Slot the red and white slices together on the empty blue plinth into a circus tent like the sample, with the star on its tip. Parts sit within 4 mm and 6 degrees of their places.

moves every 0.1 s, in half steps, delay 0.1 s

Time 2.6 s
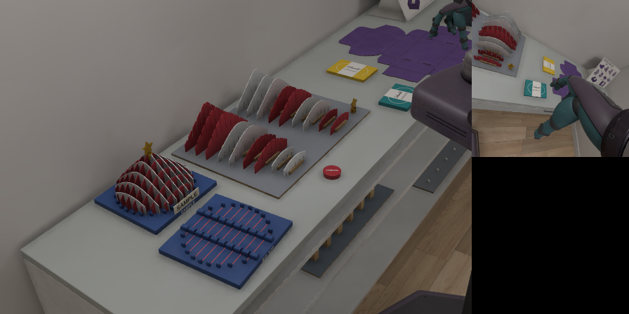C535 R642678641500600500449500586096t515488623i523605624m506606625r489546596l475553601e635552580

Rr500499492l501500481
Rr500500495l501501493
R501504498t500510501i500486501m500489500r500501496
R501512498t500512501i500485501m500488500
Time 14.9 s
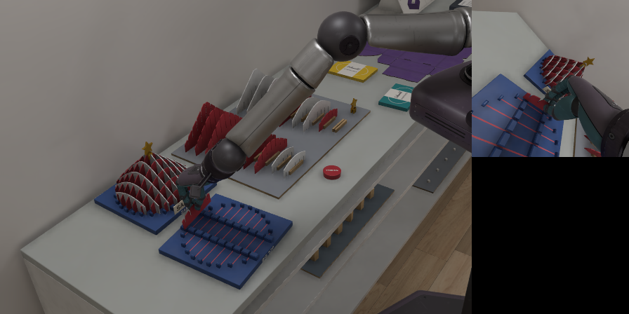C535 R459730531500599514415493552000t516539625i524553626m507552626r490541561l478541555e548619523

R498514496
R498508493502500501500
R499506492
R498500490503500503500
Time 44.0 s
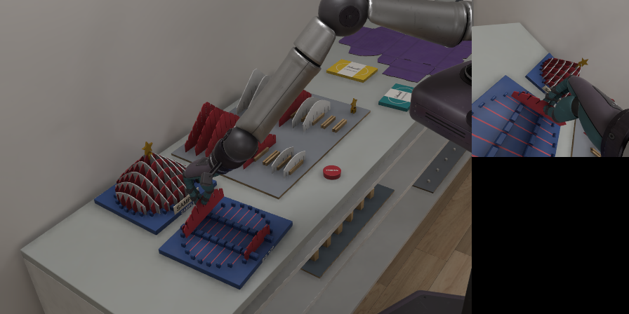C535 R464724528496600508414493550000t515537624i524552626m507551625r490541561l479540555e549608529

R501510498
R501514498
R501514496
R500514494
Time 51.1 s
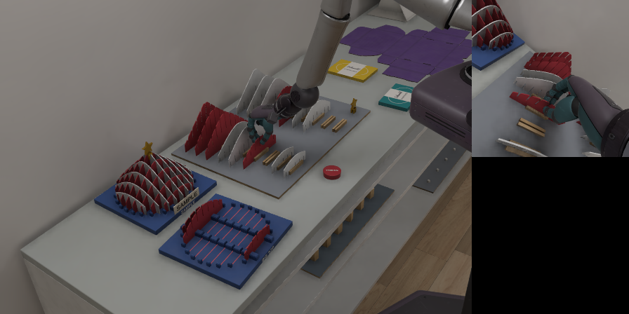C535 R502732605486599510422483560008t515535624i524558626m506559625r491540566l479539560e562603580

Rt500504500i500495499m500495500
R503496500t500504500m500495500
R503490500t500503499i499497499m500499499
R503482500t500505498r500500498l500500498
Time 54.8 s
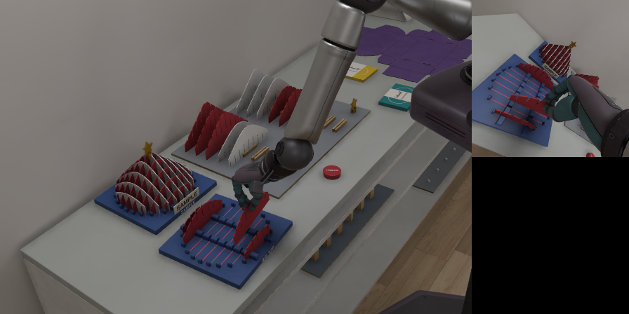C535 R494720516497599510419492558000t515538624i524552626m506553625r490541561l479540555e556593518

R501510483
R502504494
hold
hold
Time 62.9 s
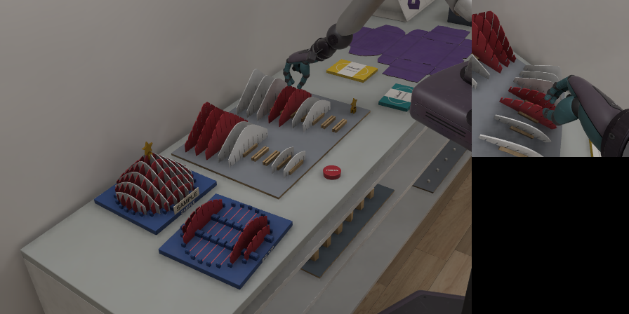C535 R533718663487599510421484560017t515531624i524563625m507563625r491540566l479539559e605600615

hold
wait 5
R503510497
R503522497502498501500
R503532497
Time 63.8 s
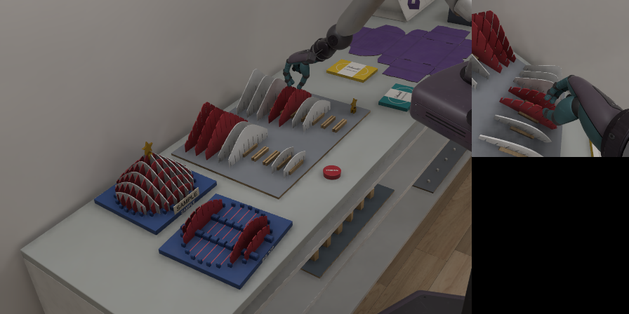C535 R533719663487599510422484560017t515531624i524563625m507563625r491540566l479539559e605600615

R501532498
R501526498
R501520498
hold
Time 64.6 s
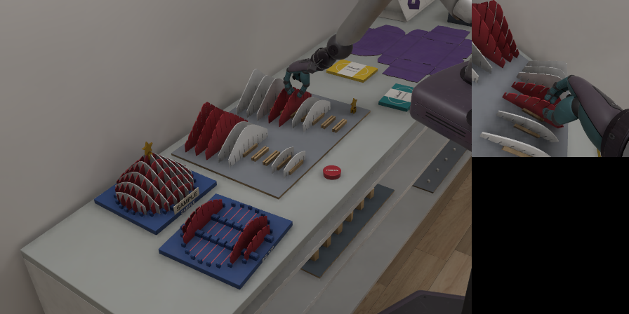C535 R533726663487599510421483559017t515531624i524563625m507563625r491540566l479539559e604606616

Ri500495500m500495500
Rt500504500i500495500m500495500
Rt500504500i500495500m500495500
Rt500504500i500494500m500495500
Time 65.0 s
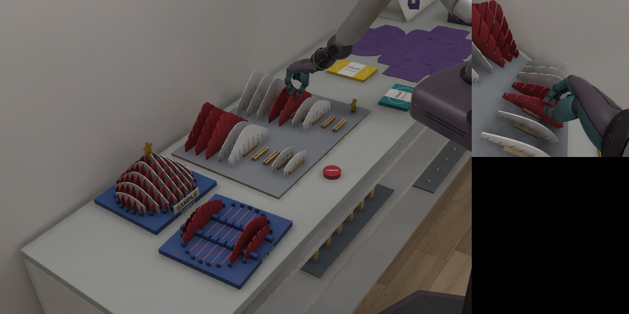C535 R533726663487599510421483559004t515537624i524556626m507556625r491540566l479539559e604606616

Rt500504500m500496500
R501492498t500502499i500498499m500499499
R501484498t500505498m499499499r500500498l500500498
R503476500t501507498i499498499m499497499r500500497
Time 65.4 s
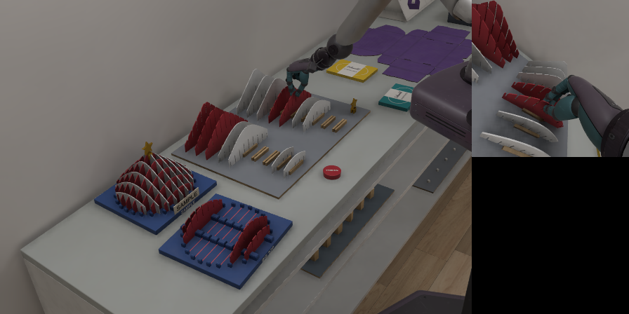C535 R533726663487599510421483559000t515538625i524552626m507553625r491540566l479539559e604606616

R503472500i499496499l500500497
R503472500r499500497
R500474500
hold
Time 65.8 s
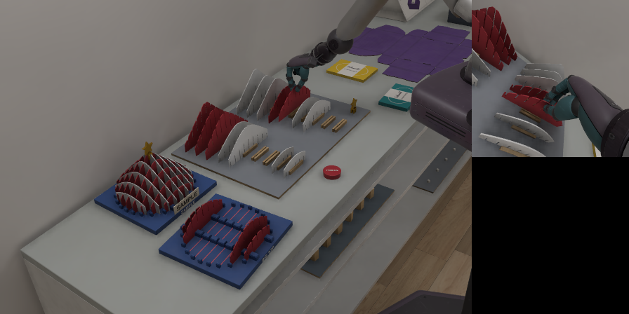C535 R533721663487599511421483559000t515539625i524552626m506553626r490540562l479539556e605602615

R501492498
Rr500501499l500501499
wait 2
R501488498
R501474496
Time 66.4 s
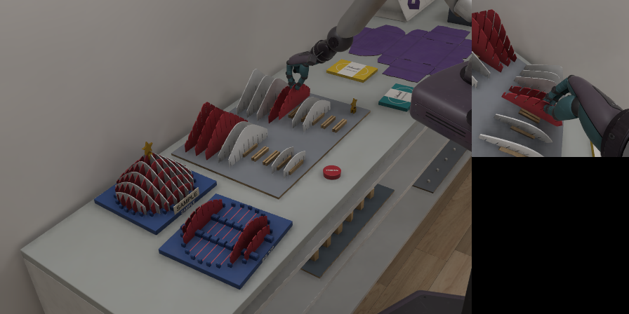C535 R533720663487599510421483559000t515539625i524552626m506553626r490541561l478540555e605601615

R496450486
R491434474
R479426451
R469430429498500499500
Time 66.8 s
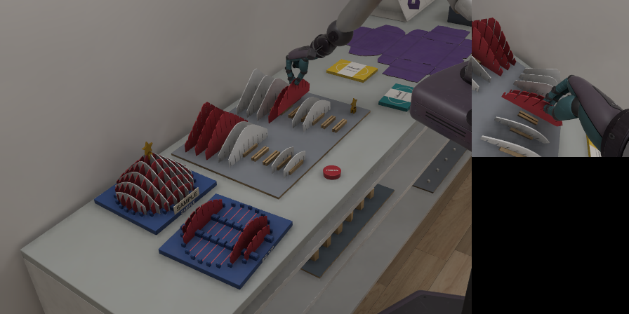C535 R532713661486599511421483559000t515539625i524552626m506553626r490541561l478540555e605595613

R457442403500500497500
R449456388500498497500
R445472377500498497500
R443484375500498497500
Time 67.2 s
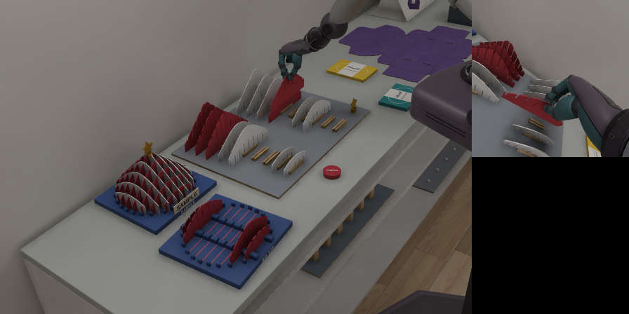C535 R527704649487599510421484559000t515539625i524552626m506553626r490541561l478540555e595582600

R445490374501500496500
R445494374501498496500
R445494374
R445494374500498497500
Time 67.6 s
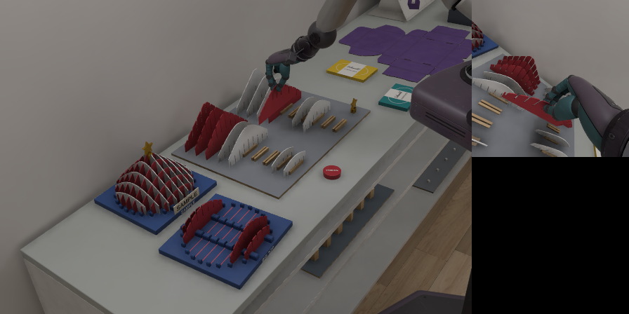C535 R516701625489599510420485558000t515539625i524552626m506553626r490541561l478540555e579576582

R445494374
R443494373500498494500
R443496373
R443494373
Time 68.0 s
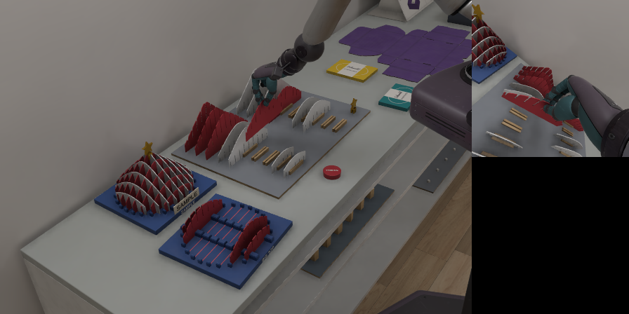C535 R507700606490599510419486558000t515539625i524552626m506553626r490541561l478540555e569575561

R444496371500500497500
R445494374500498497500
R445496374501498496500
R445494374
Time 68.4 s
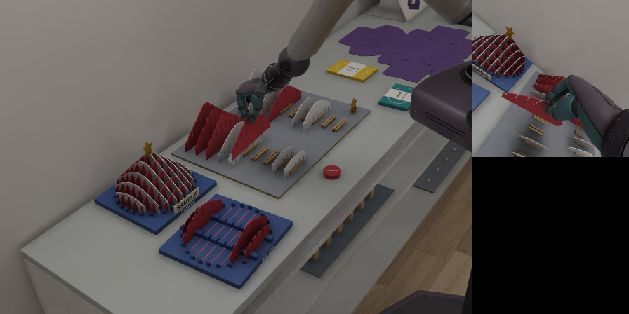C535 R495700581493599509419489557000t515539625i524552626m506553626r490541561l478540555e562577535

R444494371
R443494370501498498500
R442496371500498497500
R443500373500498497500
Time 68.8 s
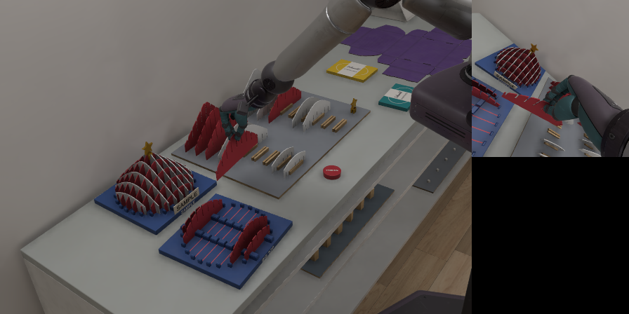C535 R485700560495599510418490556000t515539625i524552626m506553626r490541561l478540555e563588504

R445510374500498497500
R448524379501498498500
R455542393501498498500
R463556414501498498500
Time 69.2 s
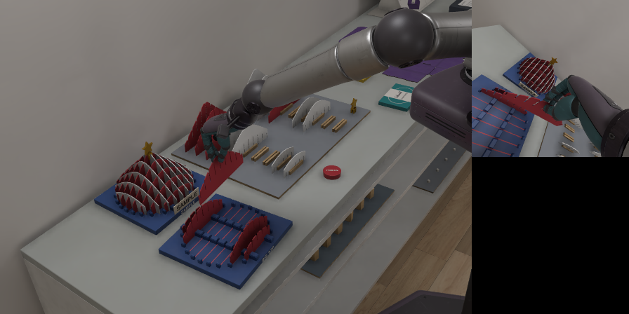C535 R475701538497600509417492555000t515539625i524552626m506553626r490541561l478540555e568607483

R476568442
R485570466
R495558485
R500540494
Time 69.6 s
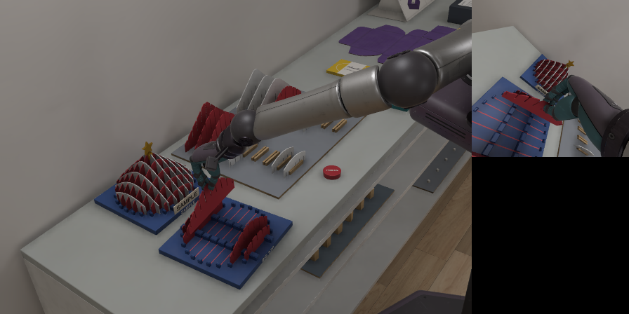C535 R470712525498599510417492555000t515539625i524552626m506553626r490541561l478540555e569622478

R501520498
Rt500506498m500496498
hold
hold
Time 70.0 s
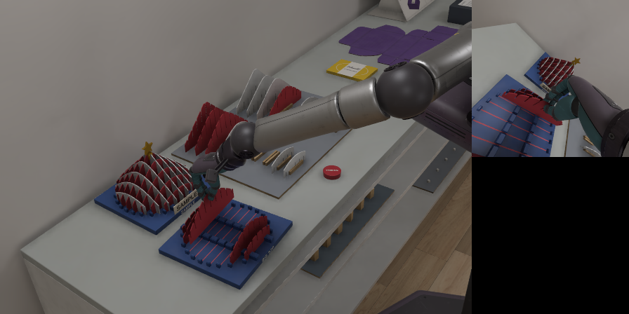C535 R469717524497599510417492555000t515539625i524552626m506553626r490541561l478540555e569627478

hold
hold
R503498503
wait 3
R502498501
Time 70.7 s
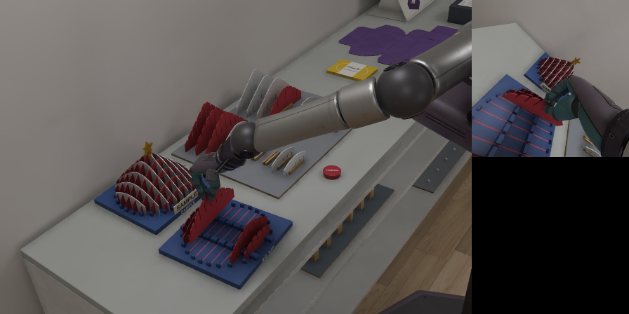C535 R469717525497599510417492555000t515539625i524552626m506552626r490541561l478540555e569627478

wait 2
R500504503
R497508503500502500500
R497510503
R499508502
R501508498
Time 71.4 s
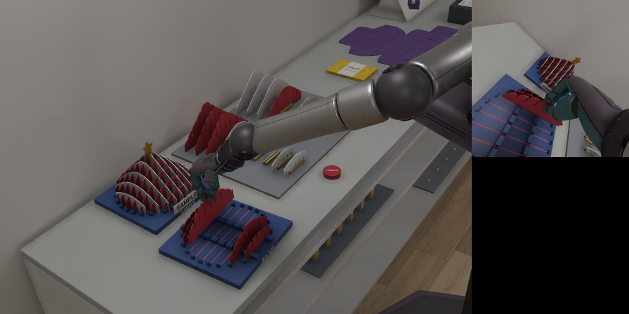C535 R469719525497599510417492555000t515539625i524552626m506552626r490541561l478540555e568628479

R501512498
R501514496
R498514496
R498510493
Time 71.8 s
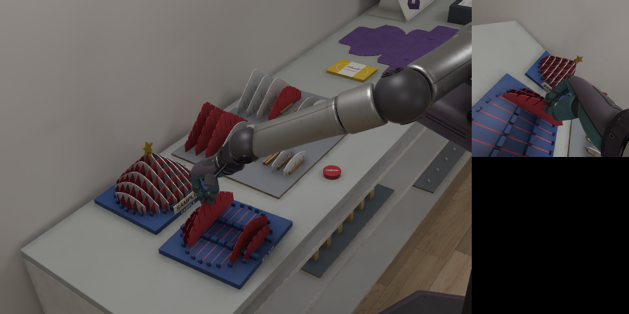C535 R468721525497599510417492555000t515539625i524552626m506552626r490541561l478540555e568630479

R498506493
R499502492502500501500
R499502492
R503504497500500503500
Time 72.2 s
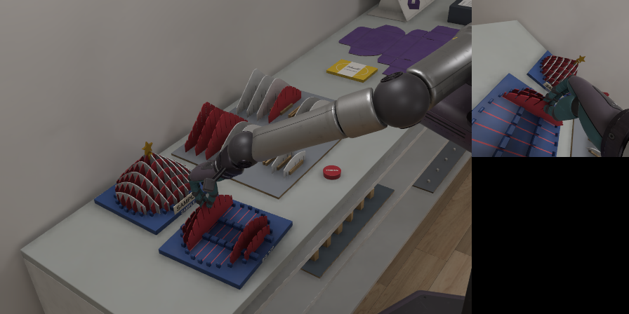C535 R468722524497599510417492555000t515539625i524552626m506552626r490541561l478540555e568632479

R506506502496500505500
R508508506493500505500
R508508509493500505500
hold
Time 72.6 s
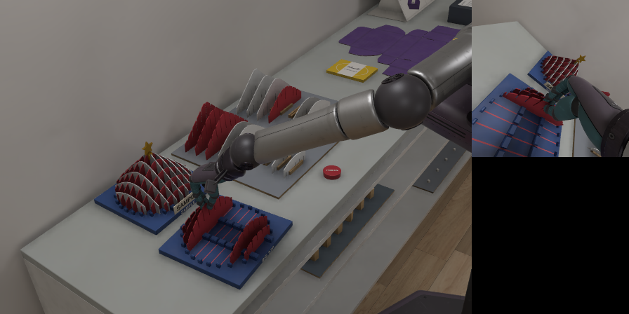C535 R468723523496599510417491555000t515539625i524552626m506552626r490541561l478540555e568632479

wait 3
Rt500503499i500499499m500498499
Rt499500500i500499500m500499500
Rt500498500i500502500m500502500
Rt500496500i500504500m500505500
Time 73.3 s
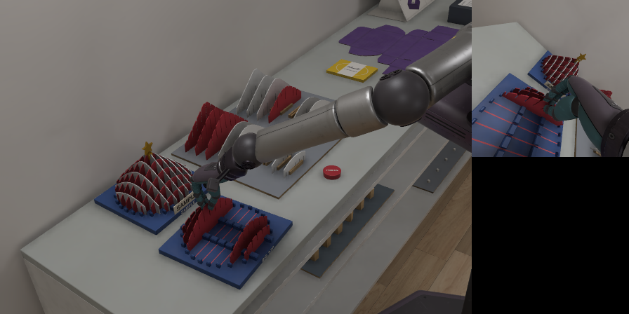C535 R468724524494600507417491556000t515538625i524552626m506552626r490541561l478540555e568631479

Rt500491500i501512501m500511500r500500501l500500501
Rt500493500i500510500m500509500r500500502l500499502
Rt500497500i499506500l501499503
Ri499501499r500500502l501499503
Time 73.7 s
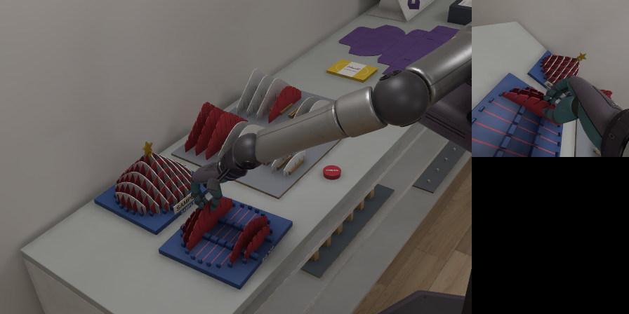C535 R469724524494600507417491556016t515531625i525562626m506562626r490541562l478540556e568631479

Rr500500502
Rr500500502
Rr500500502l500500501
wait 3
R503492500
R503482500
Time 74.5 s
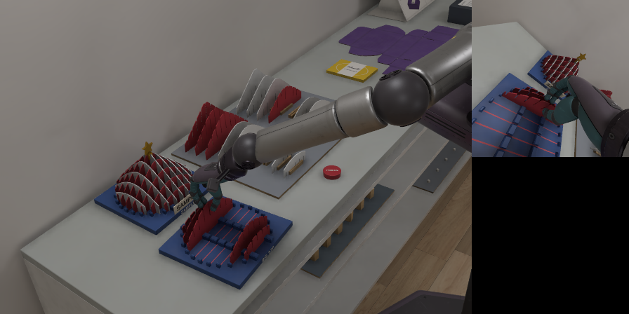C535 R468724524494600507417491556017t515531625i524563625m506563626r490541566l478539560e568631479

R505464504
R507444511
R512434526
R519432545499500502500
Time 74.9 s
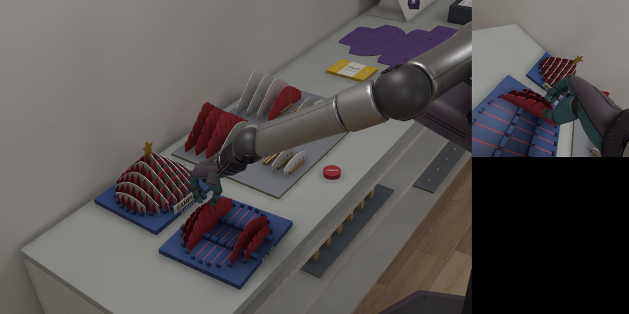C535 R469719525494600507417491556017t515531625i524563625m506563626r490541566l478539560e568627479

R530442573
R539454599500502503500
R548472617
R551486625
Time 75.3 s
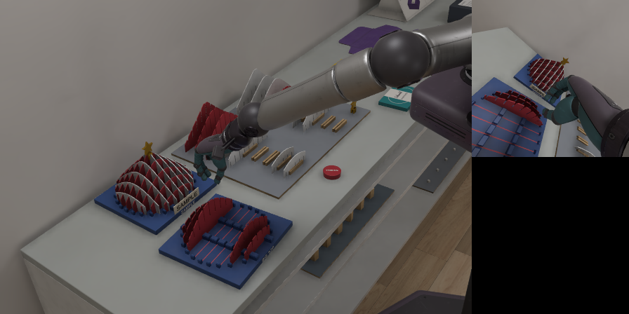C535 R473709535493600507418490556017t515531625i524563625m506563626r490541566l478539560e566611484

R553496626
R553502626502502501500
R553506626
R551506625500502503500
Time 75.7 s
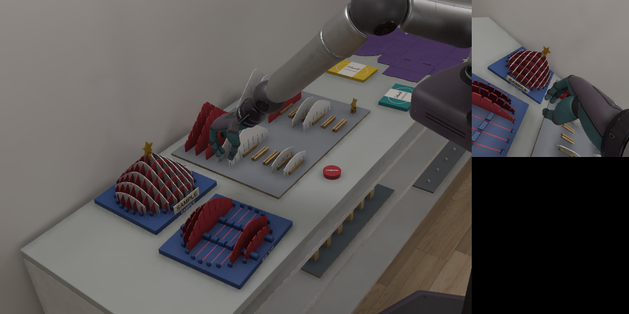C535 R480708554493599507418490556017t515531625i524563625m506563626r490541566l478539560e559595505

R551506625
R551506625500500503500
R552506624500500503500
R552506624500502503500
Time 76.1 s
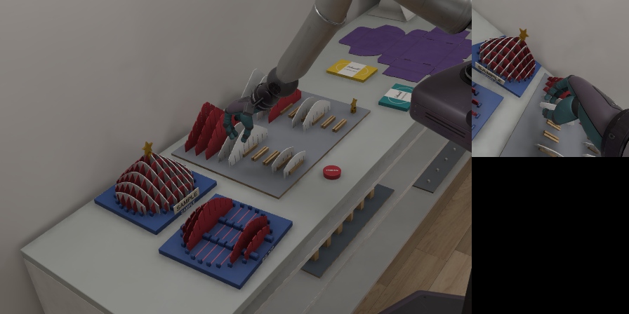C535 R490709579491599508419488557017t515531625i524563625m506563626r490541566l478539560e557587534

R552506624
R552506624500502503500
R554508625
R553506626
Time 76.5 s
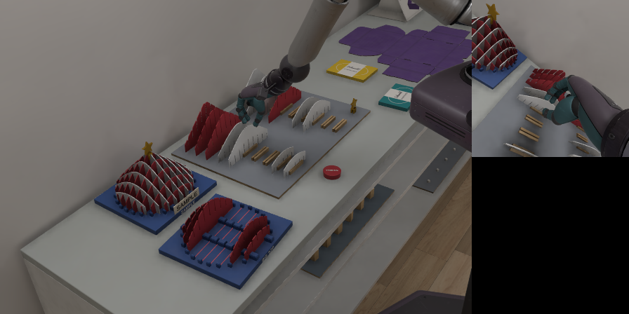C535 R498711600490599509419487558017t515531625i524563625m506563626r490541566l478539560e561585558

R553506626500502503500
R553506626
R554506625
R553508626500502503500
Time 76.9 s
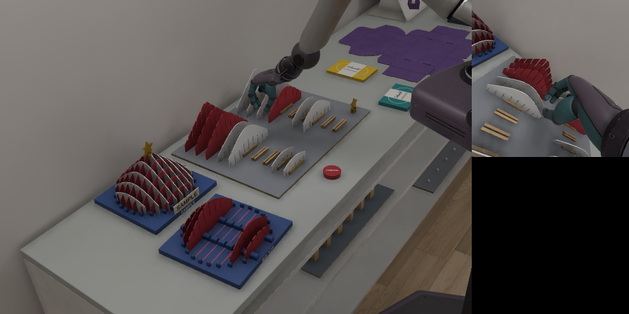C535 R505712620489599509420486558017t515531625i524563625m506563626r490541566l478539560e569587580

R553508626
R551508625
R551508622503500503500
R551510619502502504500
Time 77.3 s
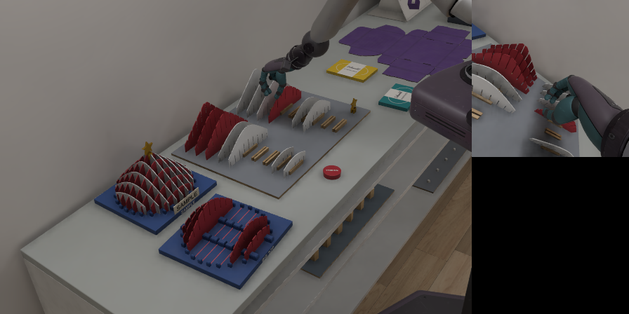C535 R515714644489599509421485559017t515531625i524563625m506563626r490541566l478539560e582592598

R547512608
R540514592
R531514568
R520514544
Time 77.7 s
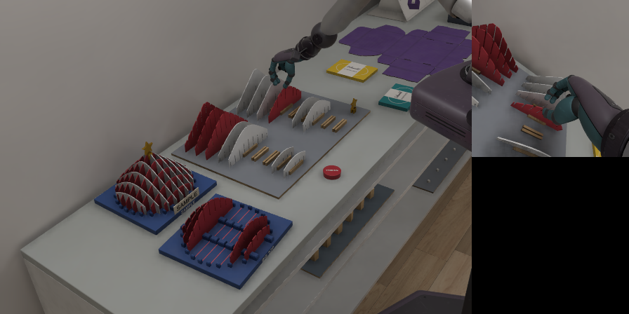C535 R522716662487599510421484560017t515531625i524563625m506563626r490541566l478539560e597601612

R513510522
R506504508
hold
hold
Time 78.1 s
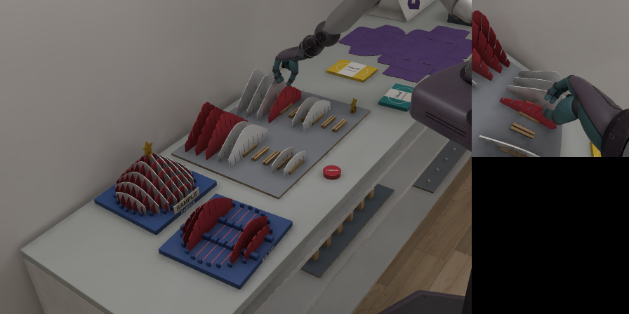C535 R525719669487599510421484560017t515531625i524563625m506563626r490541566l478539560e603606616

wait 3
R500498497
hold
R500498497
hold
hold
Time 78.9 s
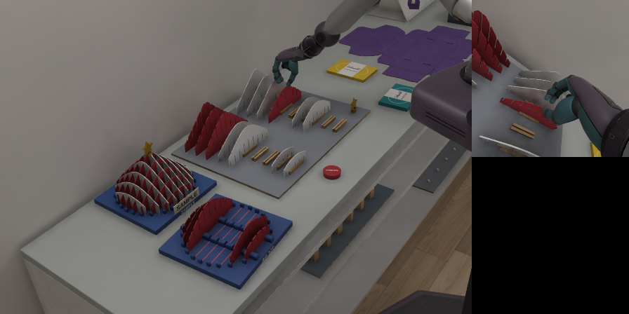C535 R525719669487599510421484560017t515531625i524563625m506563626r490541566l478539560e603606616

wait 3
R503510497502500501500
R503522497
R503532497
R503532500
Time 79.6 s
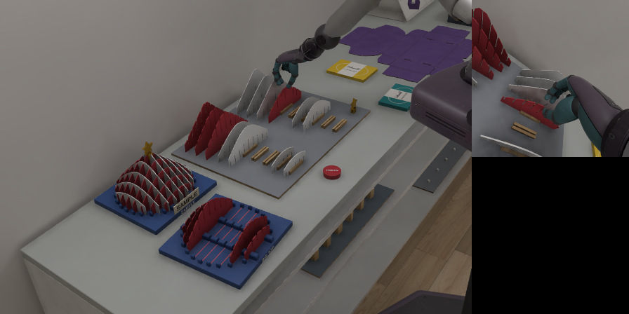C535 R525720669487599510421483560017t515531625i524563625m506563626r490541566l478539560e602607616

R503528500
R503522500
hold
hold
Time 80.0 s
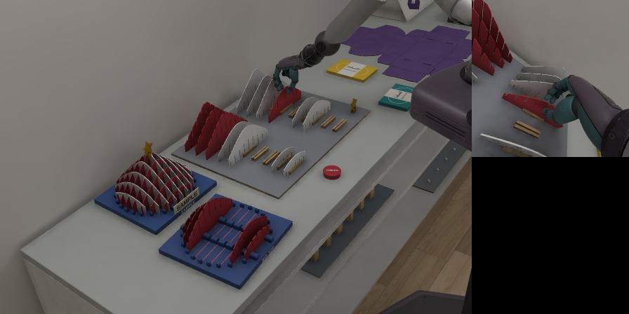C535 R525726669487599510421483560017t515531625i524563625m506563626r490541566l478539560e601611617

R501498498
Rt500506500i500496500m500494500
hold
Rt500506499i500495500m500494499
Rt500506499i500495500m500494499
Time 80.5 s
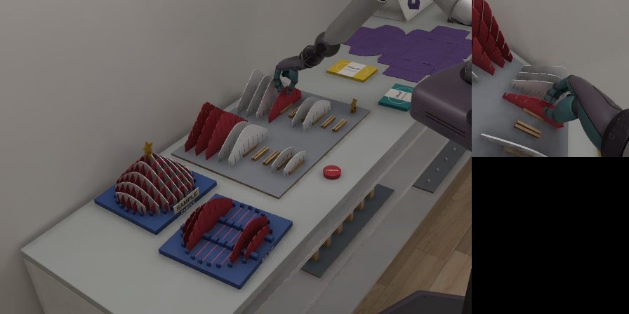C535 R525726669487599510421483560010t515535625i524560625m506559626r490541566l478539560e601612617

Rt500505500i500495500m500495500
Ri500495500m500495500
Rt500498500i500495500m500501500
Rt501504498i499499499m500498498r500500499l501500499
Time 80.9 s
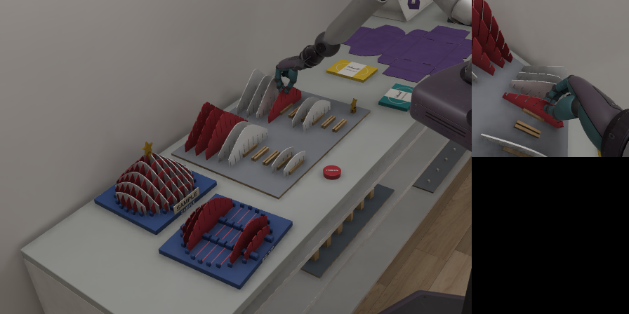C535 R525726669486599510422483560000t515539625i524554626m506554626r490541566l478539560e601612617

Rt501505498i499500499r500500497l501500498
R501492498t501507498i500500499m500497499l501500497
R501482498i500498500r500500497
R501474498t500505499l500501498
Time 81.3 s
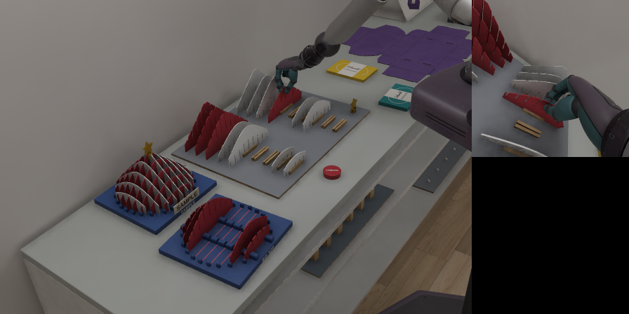C535 R525726669487599510421483560000t515540624i524554625m507554625r490541563l479539558e601612617

R503472500t500504499r500501498
R504474498l500501499
R503476500
R501484498
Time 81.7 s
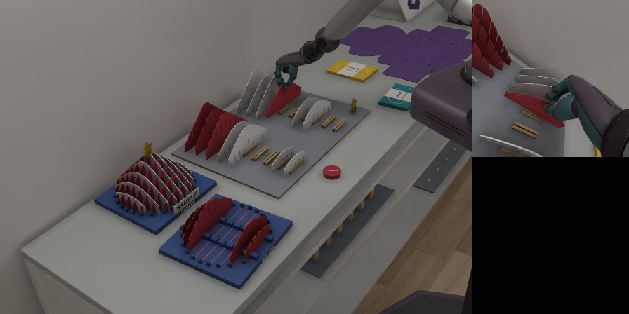C535 R525722669486599511422483560000t515540624i524554626m507553625r490541561l479540556e602608616

R501490498
hold
hold
hold
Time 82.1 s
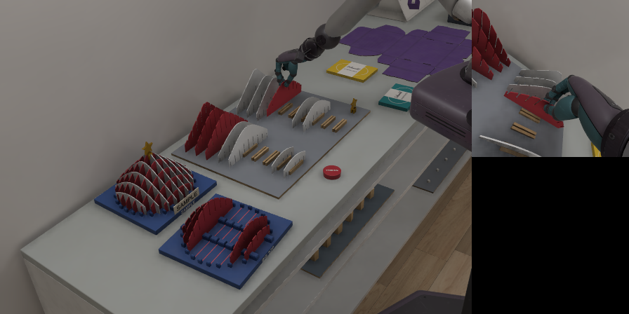C535 R525720669486599510422483560000t515540624i524554626m507553625r490541561l479540555e602607616

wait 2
Re510508506
hold
Re516510509
R501490498
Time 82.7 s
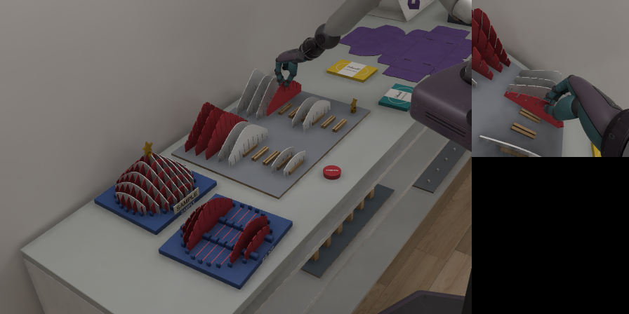C535 R525720669487599510422483560000t515540624i524554626m507553625r490541561l479540555e603607616

R501478498
R503454497
R501432493
R498418480
